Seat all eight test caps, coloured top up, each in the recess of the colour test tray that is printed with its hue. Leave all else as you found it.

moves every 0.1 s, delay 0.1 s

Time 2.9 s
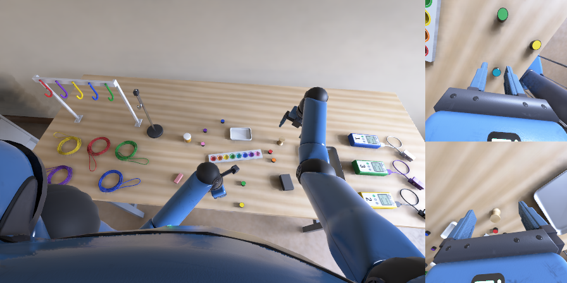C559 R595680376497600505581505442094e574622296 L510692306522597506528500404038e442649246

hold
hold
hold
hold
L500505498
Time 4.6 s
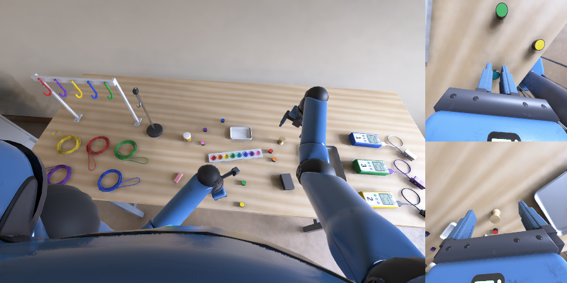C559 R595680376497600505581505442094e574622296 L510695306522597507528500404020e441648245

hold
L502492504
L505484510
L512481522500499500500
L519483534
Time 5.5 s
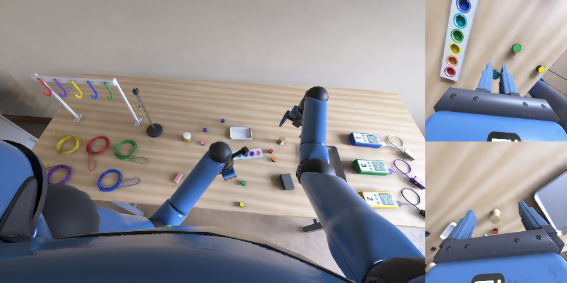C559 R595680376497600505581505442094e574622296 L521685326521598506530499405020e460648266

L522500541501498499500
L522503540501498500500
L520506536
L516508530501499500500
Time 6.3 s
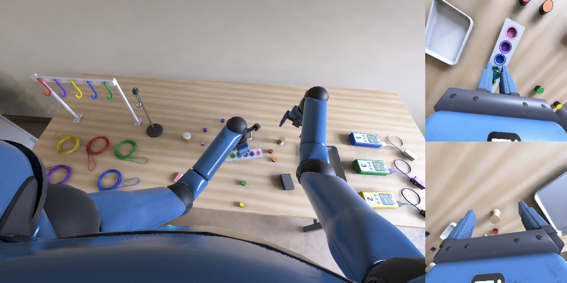C559 R595680376497600505581505442094e574622296 L535690351521597508533500406020e473641284

hold
hold
L501503499
L501506499
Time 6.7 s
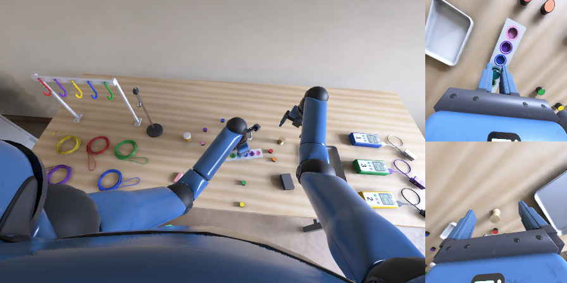C559 R595680376497600505581505442094e574622296 L535690351521597508533501406020e473641284

L500508499
L499508500
L499505500
hold
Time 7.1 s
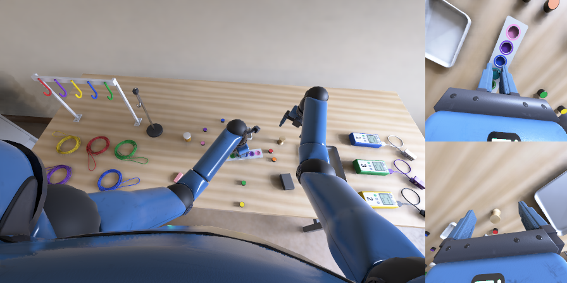C559 R595680376497600505581505442094e574622296 L535694351521597508533500406020e473641284

hold
L500501500500500500518
hold
hold
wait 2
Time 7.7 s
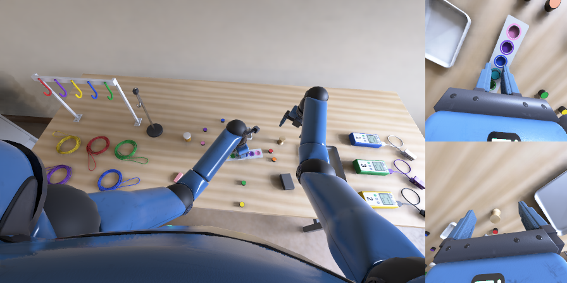C559 R595680376497600505581505442094e574622296 L535694351521597508533500406038e473641284

hold
L499495502500499499500
L498488505500498499500
L494484518501497499500
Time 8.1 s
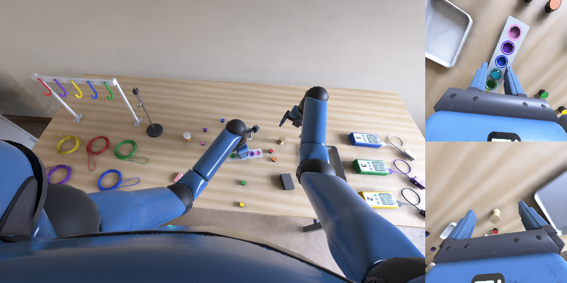C559 R595680376497600505581505442094e574622296 L534692352522597508535500406038e473641284

L488484536501496498500
L484488546501495497500
L483491548501494497500
L483495547502494497500
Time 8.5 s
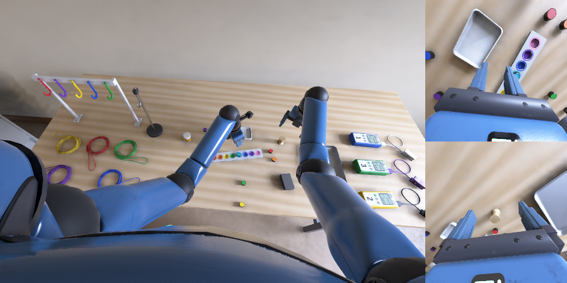C559 R595680376497600505581505442094e574622296 L528686370525596511541500409038e473636295

L484497547502494497500
L484500547502495497500
L484502547502495497500
L484505543502495497500
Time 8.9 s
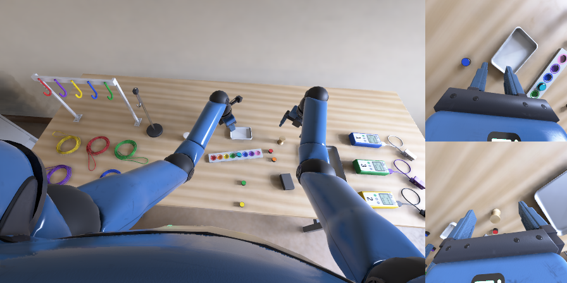C559 R595680376497600505581505442094e574622296 L521687391528595515549500413038e473627309

L486508538502495498500
L490509528501496499500
L495508515501498499500
L498507505501499499500
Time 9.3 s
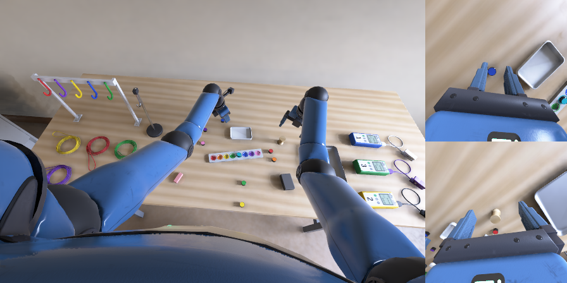C559 R595680376497600505581505442094e574622296 L517690403530594518553500415038e473617319

L500505501
hold
hold
hold
L500505500
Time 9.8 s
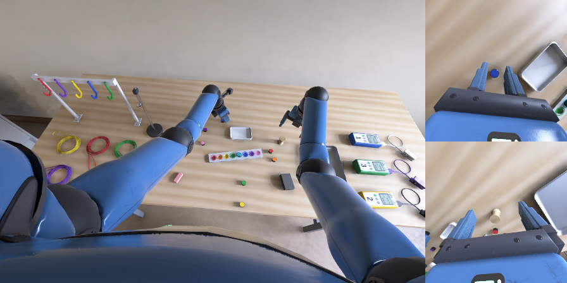C559 R595680376497600505581505442094e574622296 L517692404530593519554500416038e473616320

L500509501500500500462
L500507501
L500502500
hold
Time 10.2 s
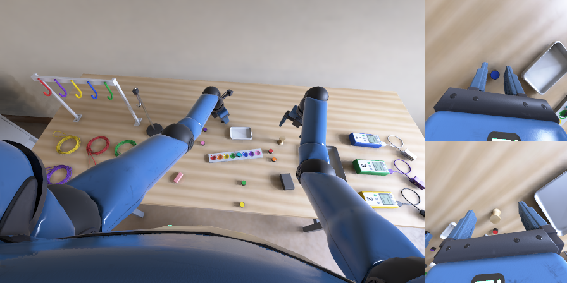C559 R595680376497600505581505442094e574622296 L517695404530594519554500416034e474614322

hold
hold
hold
hold
L502491496
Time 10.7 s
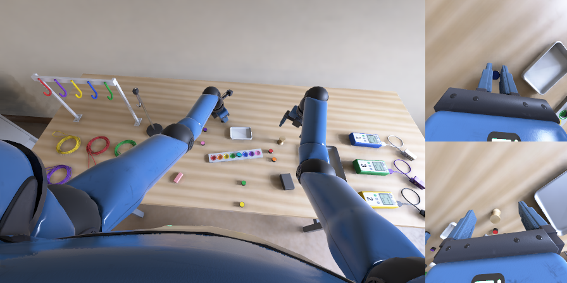C559 R595680376497600505581505442094e574622296 L517694404530594519554500416020e474614322

L506483489500501500500
L512482475500502500500
L518484462500503500500
L521488455500503500500
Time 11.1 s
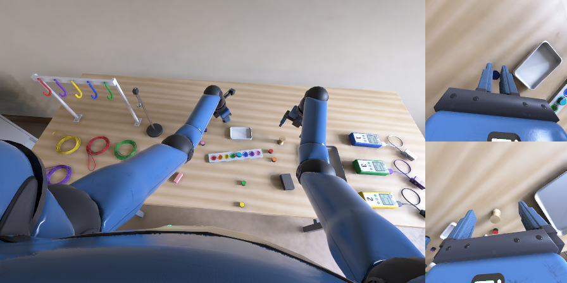C559 R595680376497600505581505442094e574622296 L520688397530593519552500415020e473626310

L523491453500503500500
L524495453500503500500
L523499453499503500500
L523501452499504500500
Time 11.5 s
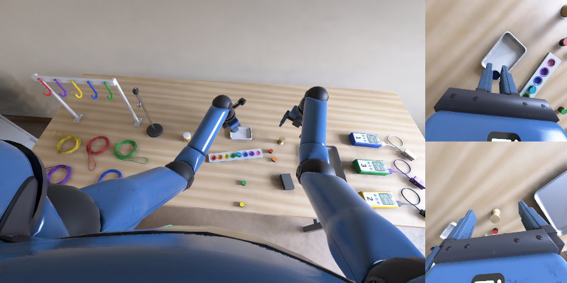C559 R595680376497600505581505442094e574622296 L530685377531593518548501412020e473636295

L523503453500504500500
L521506458500503500500
L518509464499502500500
L512510475499502500500
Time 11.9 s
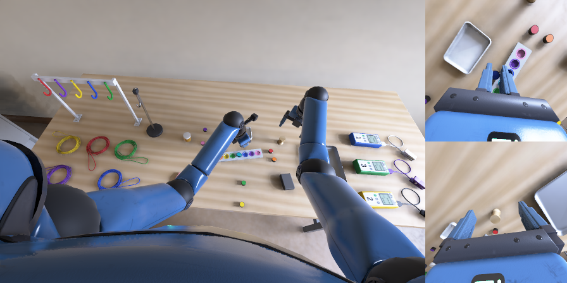C559 R595680376497600505581505442094e574622296 L540687357532594516544501410020e473641284

L506509487
L502506496
L501504499
hold
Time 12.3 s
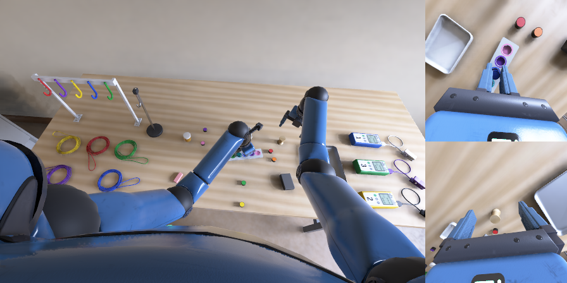C559 R595680376497600505581505442094e574622296 L542690352532594515543500410020e473642282

hold
hold
hold
L500502500
L500505501
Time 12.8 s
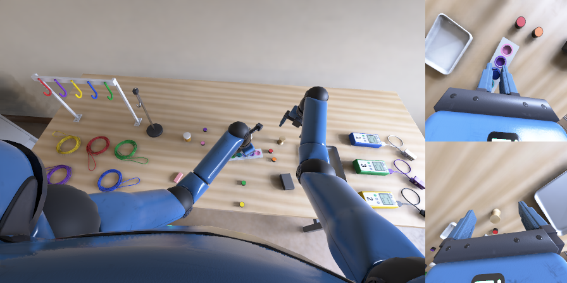C559 R595680376497600505581505442094e574622296 L543691352532594515543500410020e473642282

L500507500
L499508500
hold
L500501500
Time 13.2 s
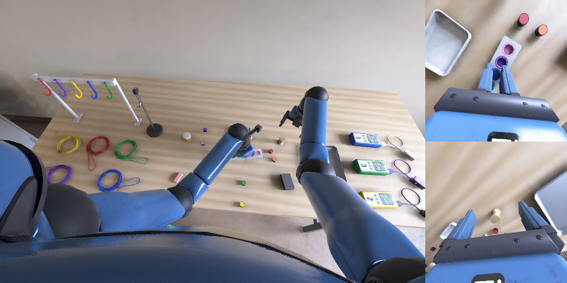C559 R595680376497600505581505442094e574622296 L542694352532594515543500409020e473642282

hold
hold
L500500500500500500518
hold
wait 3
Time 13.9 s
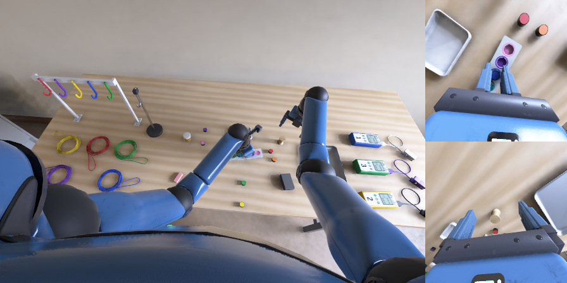C559 R595680376497600505581505442094e574622296 L542694352532594515543500410037e473642282

hold
L498496501
L495489503
L486485510500499500500
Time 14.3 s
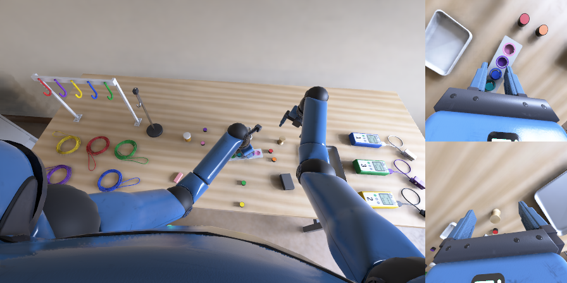C559 R595680376497600505581505442094e574622296 L541691353532594515543500410038e472642282

L473486520499498501500
L464488527499498502500
L462491528499498502500
L463495527499498502500
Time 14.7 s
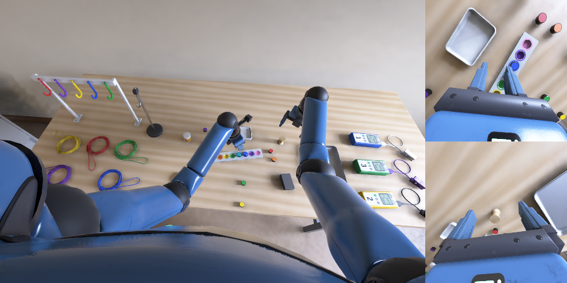C559 R595680376497600505581505442094e574622296 L527686363530594515545500411038e469641287

L463497527500498502500
L463498528500497501500
L463500527499497501500
L463502527499498502500
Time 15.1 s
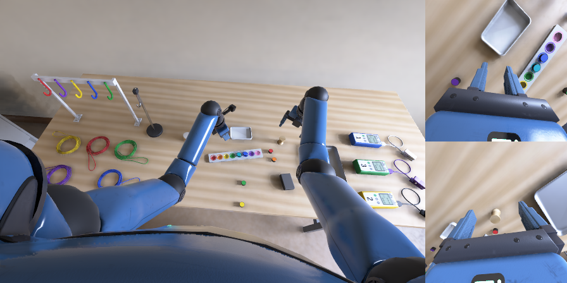C559 R595680376497600505581505442094e574622296 L511686376527595515548499413038e465639293

L463504527499498502500
L466506525500498502500
L471509521500498502500
L478509516
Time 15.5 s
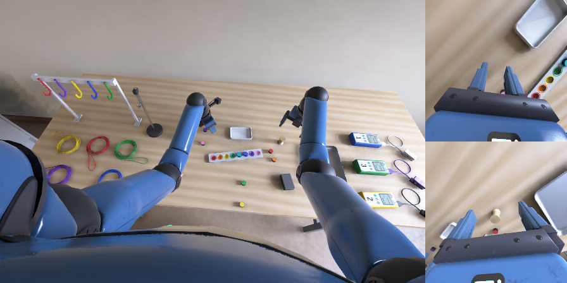C559 R595680376497600505581505442094e574622296 L496689386525596514551500414038e462635301

L488508509
L495506503
L498504500
L500502500
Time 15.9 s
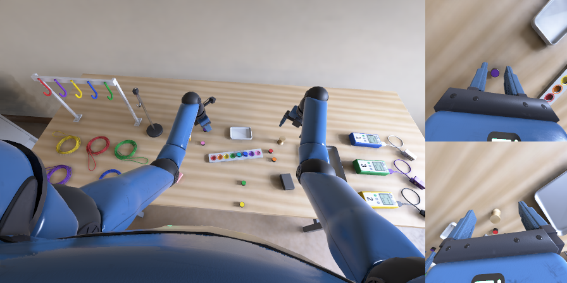C559 R595680376497600505581505442094e574622296 L493692389524596514551500414038e461634302

hold
hold
hold
L500505500
L500509499500500500462
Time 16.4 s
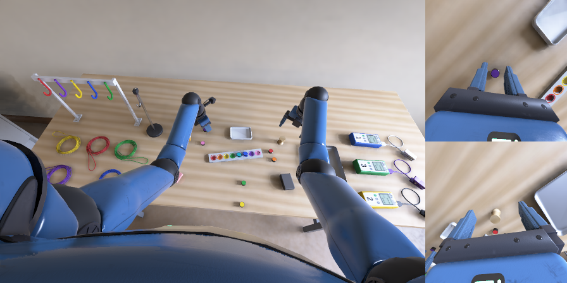C559 R595680376497600505581505442094e574622296 L493692389524596515551500414038e461634303

L500506499
hold
hold
L500500500
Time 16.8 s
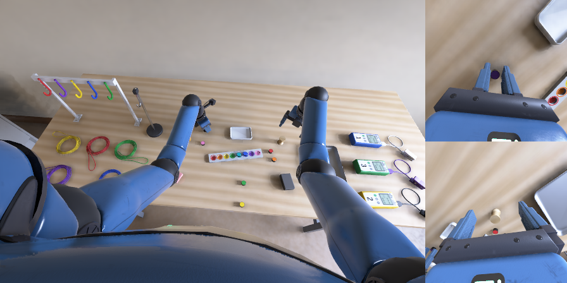C559 R595680376497600505581505442094e574622296 L493694389524596514551500414020e461634302

hold
hold
hold
L504492497
L510484493500501500500
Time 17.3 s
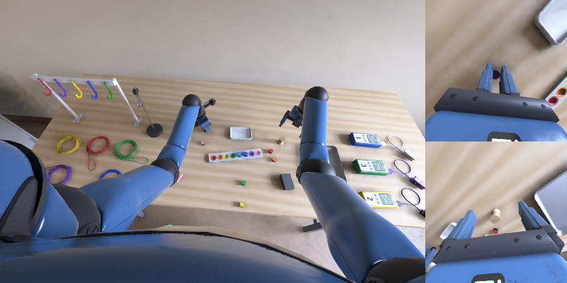C559 R595680376497600505581505442094e574622296 L494693388524596515551500414020e461635302

L524482485500503500500
L538484476500504500500
L543487473500505500500
L543491473499505500500
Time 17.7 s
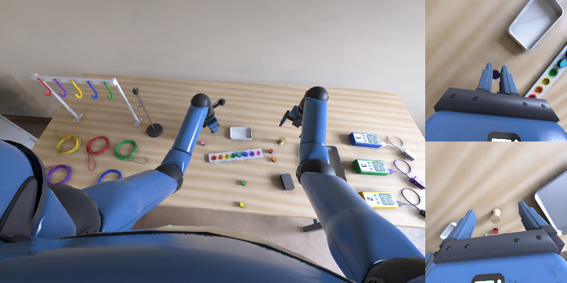C559 R595680376497600505581505442094e574622296 L508686380525596514546501411020e466637297

L542495473499504500500
L542497473500504500500
L542498473500504500500
L543499473500504499500
